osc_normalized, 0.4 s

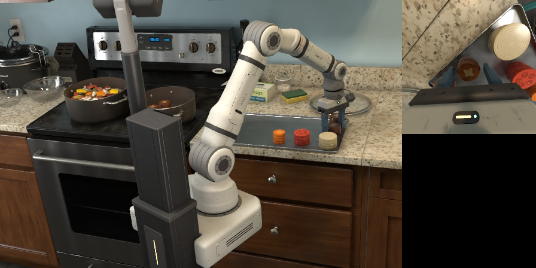R 602 -94 32, -1 0 -100, -97 22 1, 69. Base. Camera -996 -1084 923, 62 66 -43, 69 -71 -10

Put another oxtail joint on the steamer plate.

[-0.001, -0.007, -0.009, 0.007, -0.011, 0.000, 0.10, 0.000, 0.000, 0.000]
